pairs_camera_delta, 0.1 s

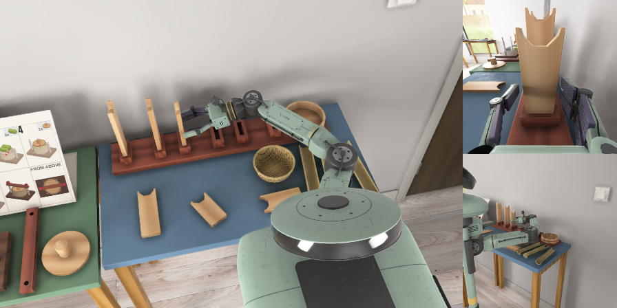R -156 -100 1630, -95 31 8, -20 -77 61, 75. Base. Camera 1341, -5 -61 -79

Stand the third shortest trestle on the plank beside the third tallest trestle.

position x=+4 y=-1 z=-1 | base forward=+0 left=+0 turn_left=+0.0
